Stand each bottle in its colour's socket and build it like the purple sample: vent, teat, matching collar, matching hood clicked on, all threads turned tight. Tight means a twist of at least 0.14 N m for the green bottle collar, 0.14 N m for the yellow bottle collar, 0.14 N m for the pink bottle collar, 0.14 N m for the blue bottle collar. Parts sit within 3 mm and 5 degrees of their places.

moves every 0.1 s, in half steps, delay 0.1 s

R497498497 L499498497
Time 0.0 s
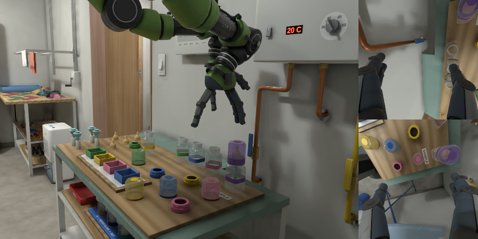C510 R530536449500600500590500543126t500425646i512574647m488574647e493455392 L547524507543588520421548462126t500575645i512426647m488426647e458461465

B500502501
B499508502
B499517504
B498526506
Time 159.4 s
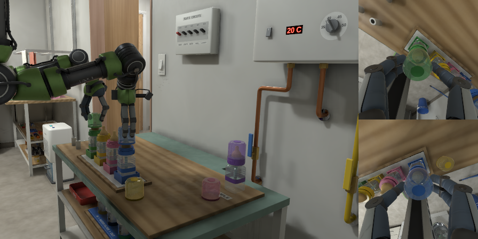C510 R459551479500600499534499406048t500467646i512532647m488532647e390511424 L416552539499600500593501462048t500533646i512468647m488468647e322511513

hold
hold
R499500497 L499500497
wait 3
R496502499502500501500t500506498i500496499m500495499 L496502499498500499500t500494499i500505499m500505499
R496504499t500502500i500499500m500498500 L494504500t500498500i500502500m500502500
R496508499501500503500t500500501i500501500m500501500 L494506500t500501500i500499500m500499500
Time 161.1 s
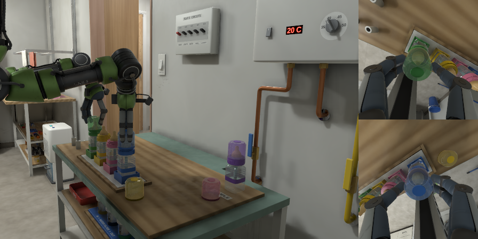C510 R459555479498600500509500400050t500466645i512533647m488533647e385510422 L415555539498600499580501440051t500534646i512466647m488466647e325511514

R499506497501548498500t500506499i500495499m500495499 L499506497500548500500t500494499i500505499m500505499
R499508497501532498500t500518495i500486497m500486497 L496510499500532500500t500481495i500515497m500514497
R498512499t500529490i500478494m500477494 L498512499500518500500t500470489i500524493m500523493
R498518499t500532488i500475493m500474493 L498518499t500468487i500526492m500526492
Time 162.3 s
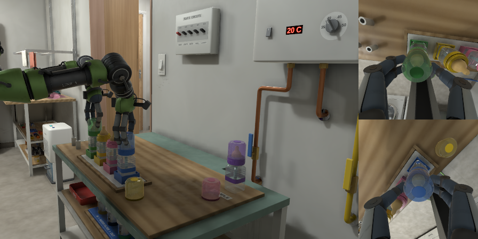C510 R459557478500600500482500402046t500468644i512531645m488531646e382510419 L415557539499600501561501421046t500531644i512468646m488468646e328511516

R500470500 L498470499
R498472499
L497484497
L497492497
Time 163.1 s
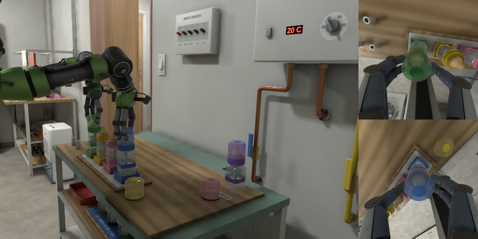C510 R459553478499600500482500402046t500469644i512531646m488532646e382510419 L415554539498600500561501421046t500530644i512468646m488468646e329511516

hold
hold
R498512499t500525492i500479495m500478495 L499510497t500474492i500522495m500522495
R498522499t500520495i500484497m500483496 L499522497t500480495i500518497m500517497
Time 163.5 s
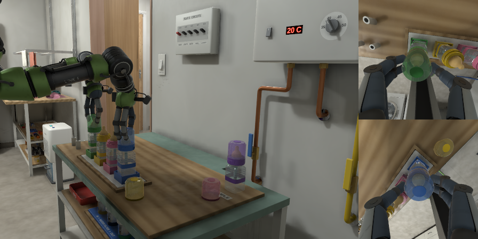C510 R459554478499600500482500402046t500469644i512531646m488532646e382510419 L415554539499600500561501421046t500531644i512467646m488468646e329511516

R498524499t500516497i500486498m500486498 L499524497t500484496i500515497m500515497
R498518499t500511498i500490498m500490498 L498520499t500489498i500511498m500510498
R498510499t500504499i500497499m500497499 Lt500496499i500504499m500504499
Rt500500499i500501500m500501500 L498506499t500500499i500499500m500499500
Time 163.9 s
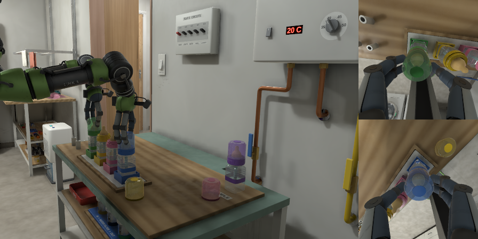C510 R459557479499600500482500402048t500467645i512532646m488532646e382510419 L415557539499600500561501421048t500532645i512467647m488467646e328511515

Rt500499499i500502500m500502500 Lt500501500i500498500m500498500
Rt500498500i500503500m500503500 Lt500502500i500497500m500497500
Rt500497500i500504500m500504500 Lt500503500i500496500m500496500
Rt500494501i500505500m500505500 Lt500506500i500495500m500495500
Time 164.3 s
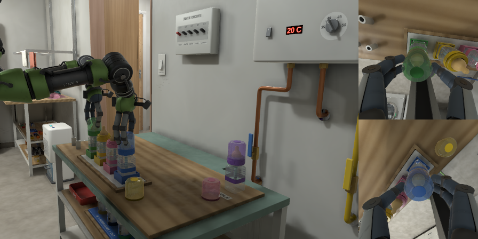C510 R459557479499600500482500402053t500465644i512535646m488535646e381510419 L415558539499600499561500421053t500534645i512464646m488464646e328511515

Rt500495501 Li500497500m500497500
R499500497 Lt500504501
hold
hold
R498498499 L498498499
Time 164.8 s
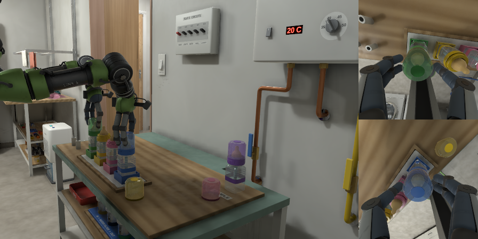C510 R459557478499600500482500402062t500460645i512539646m488539646e381510419 L415558539499600499561500421061t500540645i512461646m488461646e328511515

R498492499 L498492499
R498470499 L498468499
R498444499t500503500i500497500m500497500 L499440497t500502500i500498500m500498500
R499410497t500504500 L502404494
R503390492t500503500 L507384486500498500500
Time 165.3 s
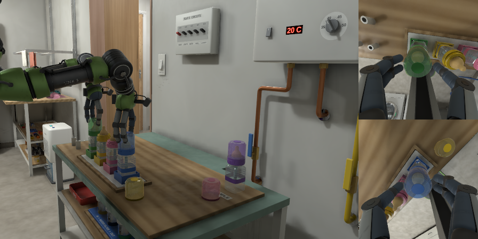C510 R459552478499600500482500402060t500461645i512538646m488538646e382510420 L415552539499600499561500421063t500541645i512461646m488461646e329511516

R519400462500502500500t500503500i500498500m500498500 L525384458500496500500
R539426429t500500501i500500501m500499500 L542402428500492500500
R557458401t500499500 L558422399500490500500
R566482387498502499500t500499500 L567438386500490500500
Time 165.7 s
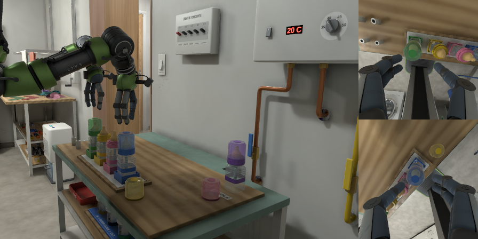C510 R463537472499600501481501402055t500464646i512536646m488536646e386511424 L420535532499600500563501423065t500542645i512460646m488460646e335511518

R568500382 L573450379500492500500
R569510380498502499500 L575460376499492497500
R569518380 L575470374499492497500
R568524382498502499500 L573478373499492497500
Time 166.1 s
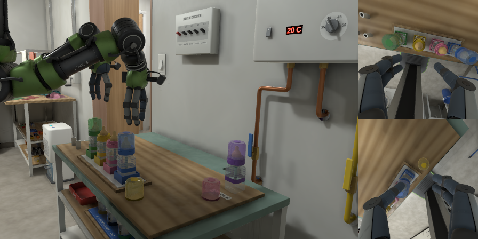C510 R474537454499600501480501402056t500463645i512536647m488536646e392511428 L432527513499600500567501426065t500542645i512460646m488460646e346511518

R566532383 L575486374499492497500
R564540387498502499500 L576494372499490497500
R559548398 L576504372499490497500
R549554413499502497500 L575514374499492497500
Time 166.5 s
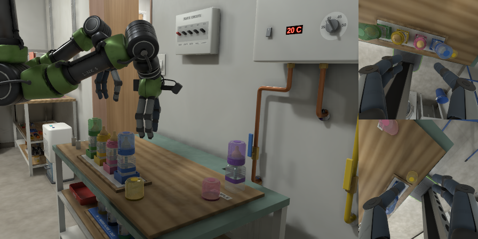C510 R486543435499600501480500402056t500463645i512536647m488536646e401511427 L445525493499600500571501429065t500542645i512460646m488460646e358508514

R534554438 L572528377499492497500
R520548460 L570542382498492499500
R509534480 L566560389498492499500
R503520491 L561576396499492497500
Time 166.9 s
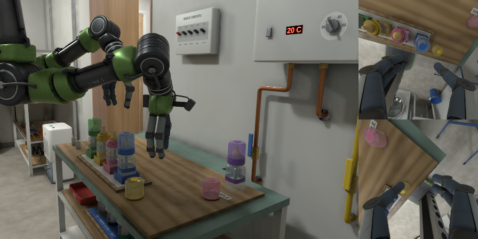C510 R492552425500600500479500402056t500463645i512536647m488536646e405511426 L457530473499600500574501433065t500542645i512460646m488460646e368504507

R499508497 L553596408501492498500
L546610421
L537624437499494497500
R497498501 L530632451
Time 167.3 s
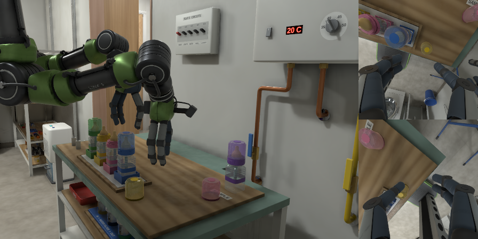C510 R492553424500600500479500402056t500463645i512536647m488536646e405511426 L466545458499600501576501436065t500542645i512460646m488460646e374500500

L519632469499496497500
L511622481499496497500
L505602491
L501578498
